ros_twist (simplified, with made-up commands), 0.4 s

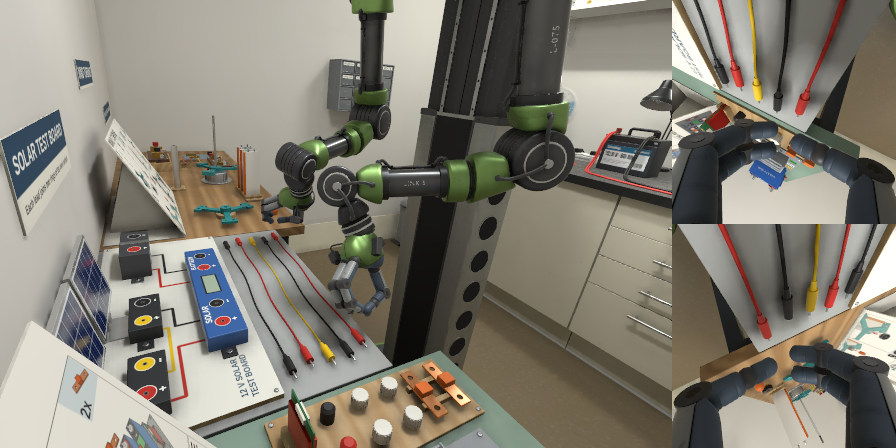R 310 -235 55, 32 -59 -74, 91 -1 41, 12, tips 0 -15 129, 12 14 130, -12 14 130. L 309 226 55, 32 59 -74, -91 -2 -42, 12, tips 0 15 129, 12 -14 131, -12 -14 131. Base. Camera 608 632 421, -46 -80 -37, -88 47 8

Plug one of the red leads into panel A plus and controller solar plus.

right_twist: {linear: {x: -0.001, y: 0.002, z: -0.009}, angular: {x: -0.01, y: 0.01, z: 0.01}}
right_gripper: {position: 0.013}
right_thumb: {thumb_x: 0.000, thumb_y: 0.000, thumb_z: 0.000}
right_index: {index_x: 0.000, index_y: 0.000, index_z: 0.000}
right_middle: {middle_x: 0.000, middle_y: 0.000, middle_z: 0.000}
left_twist: {linear: {x: -0.002, y: -0.001, z: -0.008}, angular: {x: 0.02, y: 0.02, z: 0.00}}
left_gripper: {position: 0.013}
left_thumb: {thumb_x: 0.000, thumb_y: 0.000, thumb_z: 0.000}
left_index: {index_x: 0.000, index_y: 0.000, index_z: 0.000}
left_middle: {middle_x: 0.000, middle_y: 0.000, middle_z: 0.000}
cmd_vel: {linear: {x: 0.000, y: 0.000}, angular: {z: 0.000}}
